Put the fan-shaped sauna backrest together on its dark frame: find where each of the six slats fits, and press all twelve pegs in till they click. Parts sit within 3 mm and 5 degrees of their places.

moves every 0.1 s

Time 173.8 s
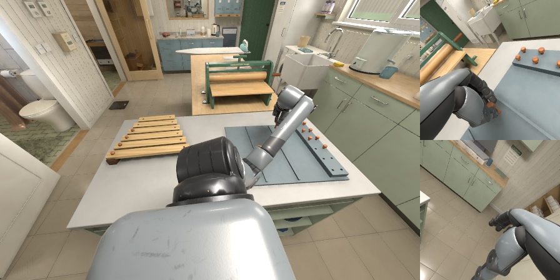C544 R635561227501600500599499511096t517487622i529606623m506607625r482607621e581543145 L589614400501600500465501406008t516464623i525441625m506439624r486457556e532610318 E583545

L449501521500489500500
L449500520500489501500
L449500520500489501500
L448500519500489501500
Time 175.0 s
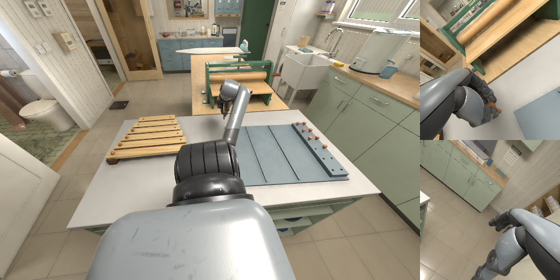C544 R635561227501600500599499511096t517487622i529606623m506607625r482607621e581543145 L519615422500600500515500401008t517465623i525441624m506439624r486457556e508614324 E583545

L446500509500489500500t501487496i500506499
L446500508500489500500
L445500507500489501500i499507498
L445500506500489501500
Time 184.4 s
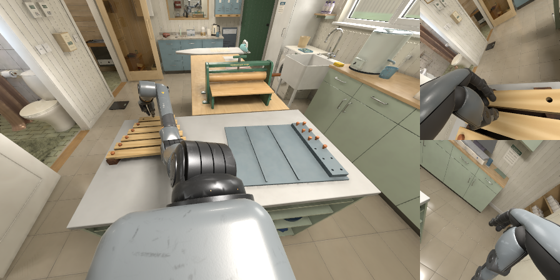C544 R635561227501600500599499511096t517487622i529606623m506607625r482607621e581543145 L415620429500600500567500426018t517469623i525435625m506435624r487460565e467598334 E583545

L551500514500513499500r500500502
L551499512500514499500
L552499510500514499500
L553499510500514500500
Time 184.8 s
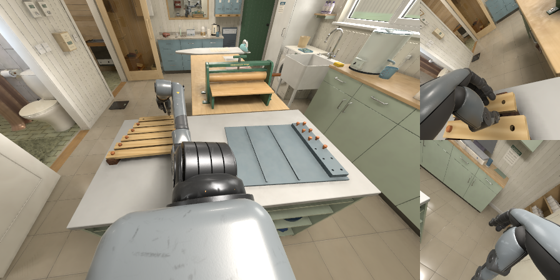C544 R635561227501600500599499511096t517487622i529606623m506607625r482607621e581543145 L438620434500600500551500414022t517472623i525434625m506434625r487460566e476603334 E583545

L553499510500514500500
L553499508500514499500
L553499507500514499500e521505501
L553499506500514499500
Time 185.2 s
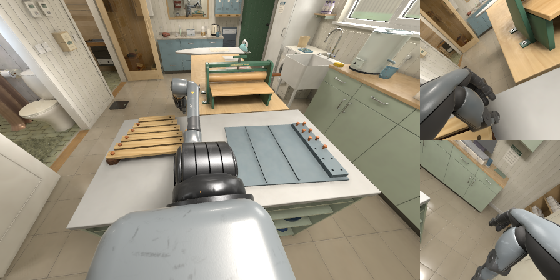C544 R635561227501600500599499511096t517487622i529606623m506607625r482607621e581543145 L462619438500600500531500405022t517472623i525434625m506434625r487460566e484606334 E583545

L553499504500514499500
L554499503500515499500
L554499502500515500500
L553499500500514500500
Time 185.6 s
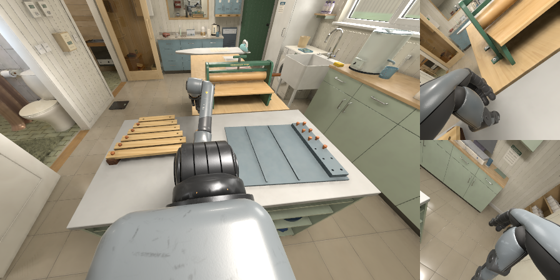C544 R635561227501600500599499511096t517487622i529606623m506607625r482607621e581543145 L486619439500600500509500400022t517472623i525434625m506434625r487460566e491607334 E583545

L553499499500515499500
L553499498500515499500
L554499497500514499500
L554499495500515499500
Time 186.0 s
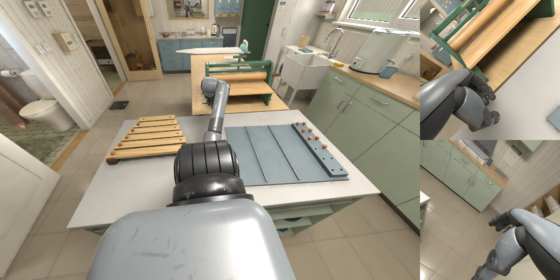C544 R635561227501600500599499511096t517487622i529606623m506607625r482607621e581543145 L510619438501600500487500401022t517472623i525434625m506434625r487460566e498608334 E583545

L553498494500515499500
L553498493500515500500
L552499491500515500500
L552499489500515499500
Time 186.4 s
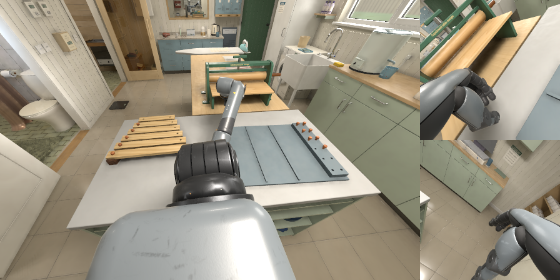C544 R635561227501600500599499511096t517487622i529606623m506607625r482607621e581543145 L533618434500600500464500407022t517472623i525434625m506434625r487460566e505607334 E583545

L553499488500515499500
L552499487500514499500
L551498486500514499500
L551498485500515499500
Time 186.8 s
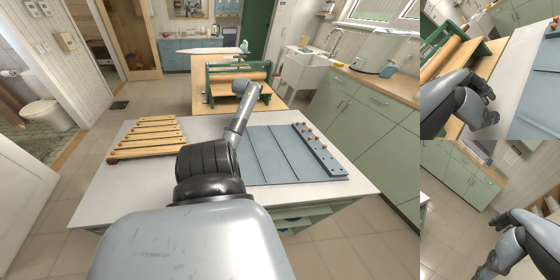C544 R635561227501600500599499511096t517487622i529606623m506607625r482607621e581543145 L557618428501600500445500417022t517472623i525434625m506434625r487460566e512606333 E583545

L551498484501515500500
L550499482501514500500
L550499480500514499500
L550499479500515499500
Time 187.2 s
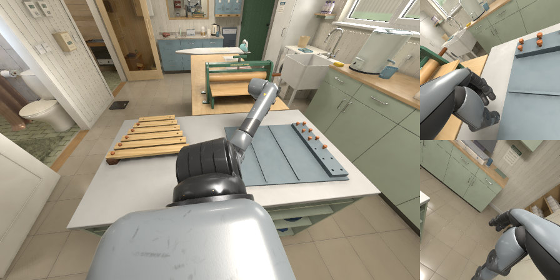C544 R635561227501600500599499511096t517487622i529606623m506607625r482607621e581543145 L579618420501600500427501431022t517472623i525434625m506434625r487460566e520604333 E583545

L549498479500515499500
L548498478500514499500
L548498476500514499500
L548499474500514500500
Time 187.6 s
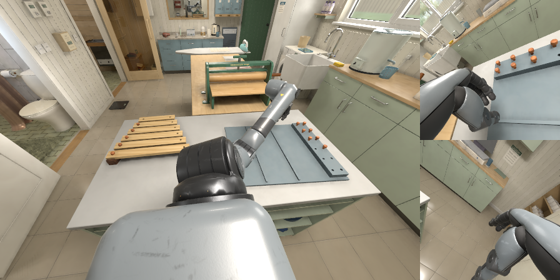C544 R635561227501600500599499511096t517487622i529606623m506607625r482607621e581543145 L601617409501600500414501449022t517472623i525434625m506434625r487460566e528601332 E583545

L547499474500514500500
L546498473500514499500
L546498472500514499500
L545499471500513499500
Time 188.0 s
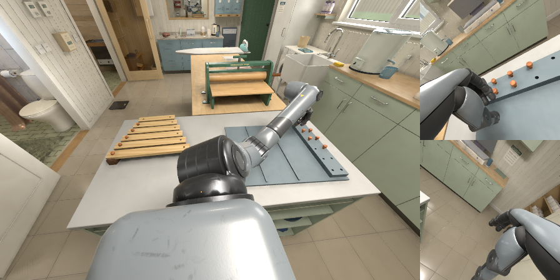C544 R635561227501600500599499511096t517487622i529606623m506607625r482607621e581543145 L621617397501600499405501468022t517472623i525434625m506434625r487460566e538595331 E583545

L545498470500513499500
L544499469500513499500
L543499469500512499500
L541501470500509500500
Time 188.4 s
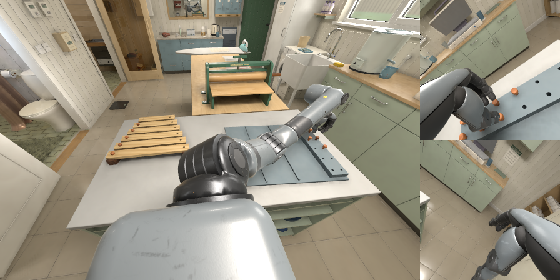C544 R635561227501600500599499511096t517487622i529606623m506607625r482607621e581543145 L641617384501600499401501487022t517472623i525434625m506434625r487460566e548587328 E583545

L536504472
L525508479501501499500
L515509487
L506505495
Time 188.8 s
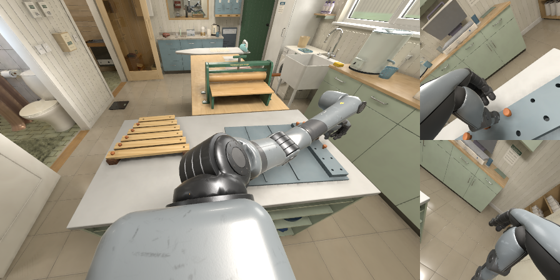C544 R635561227501600500599499511096t517487622i529606623m506607625r482607621e581543145 L650620376501600500401501489022t517472623i525434625m506434625r487460566e555583324 E583545

hold
hold
hold
L500507498500500501500
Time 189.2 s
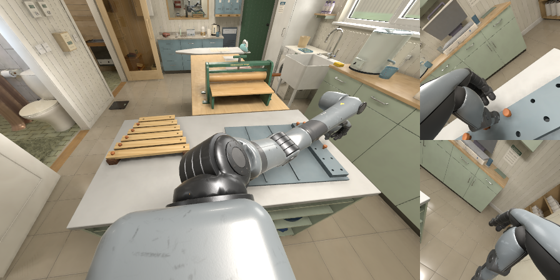C544 R635561227501600500599499511096t517487622i529606623m506607625r482607621e581543145 L650620376502600500401502489022t517472623i525434625m506434625r487460566e555583323 E583545

L499515495500500502500
L499520494
L499521495
L499519497
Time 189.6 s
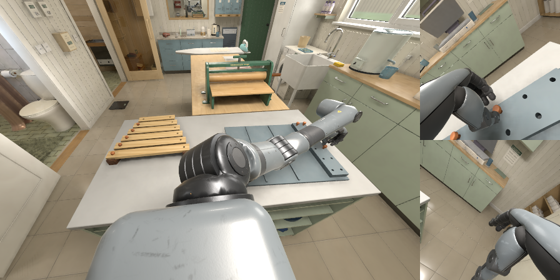C544 R635561227501600500599499511096t517487622i529606623m506607625r482607621e581543145 L650629373500600500401500489022t517472623i525434625m506434625r487460566e554586322 E583545

L499515499t500498500i500503500m500503500
L500510500t500496500i500505500m500505500
L500506500i500505500m500505500
L500503500t500496500i499505500m500505500
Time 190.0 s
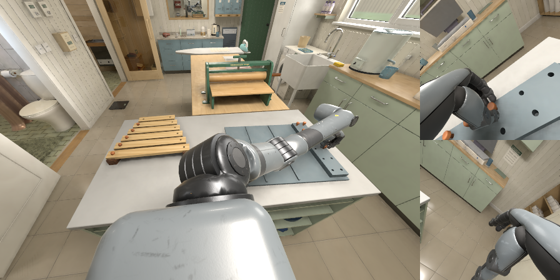C544 R635561227501600500599499511096t517487622i529606623m506607625r482607621e581543145 L650633373500600500401500489014t517469623i525438625m506439625r487460566e554587322 E583545

Lt500497500i499505500m500505500
Lt500497500i500505500
Lt501495498i500503498m500503498
Lt502487496i500506498m500505497r500500497
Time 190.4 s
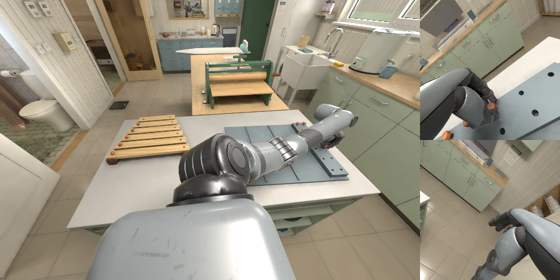C544 R635561227501600500599499511096t517487622i529606623m506607625r482607621e581543145 L650633373500600500401500489011t517468623i525441625m506442625r487460566e554587322 E583545

Lt502481493i499508496m500508495
L500498500r500500497
L500489500t501485496i499509497m500508497r500500497
L499478500t501489497i499507498m500506498r500500497
